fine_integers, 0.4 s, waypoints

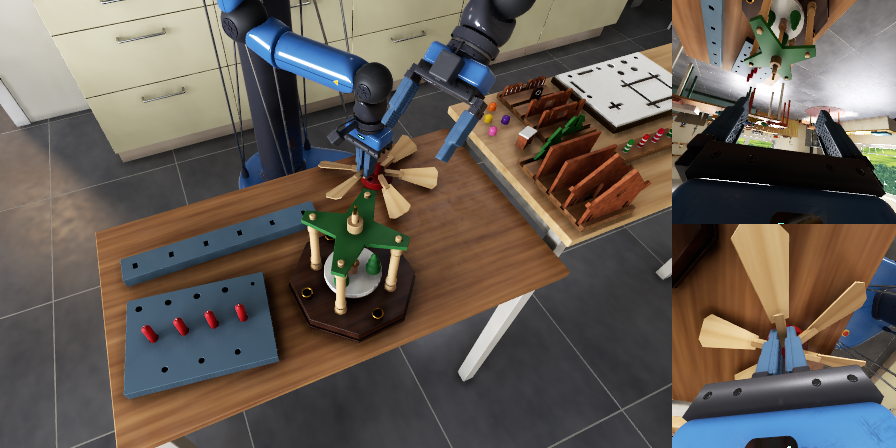R 406 -182 786, 0 -3 -100, -100 3 0, 11. L 592 -310 1075, -6 -69 -72, 100 -9 0, 94. Base. Camera 836 -761 1512, -41 45 -79, 75 66 -1
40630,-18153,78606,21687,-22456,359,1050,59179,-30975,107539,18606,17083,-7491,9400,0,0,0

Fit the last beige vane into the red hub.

41285,-16789,78418,22304,-21882,380,0,59159,-30988,107547,18605,17081,-7494,9400,-7,-7,-4
